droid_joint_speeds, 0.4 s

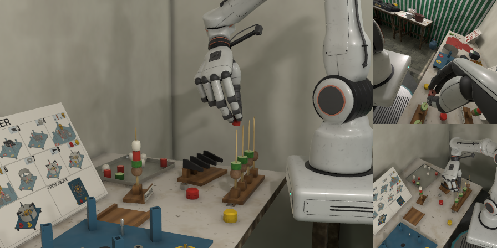R joints 38 0 121 -118 -108 100, 326 -98 251, -28 7 -96, 26 97 0, 15, tips 21 48 177, 34 85 178, 9 84 178, -14 58 86, -31 57 79. Torso joints 530. Base. Camera 278 1291 522, 13 -97 -21, -99 -13 0

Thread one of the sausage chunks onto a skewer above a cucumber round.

[0.00, 0.00, 0.01, -0.01, 0.02, -0.01, 1.00, 0.000, 0.000, 0.000, 0.000, 0.000, 0.000, 0.000, 0.000, 0.000, 0.000, 0.000, 0.000, 0.000, 0.000, 0.000, 0.000, 0.000, 0.000, 0.000]
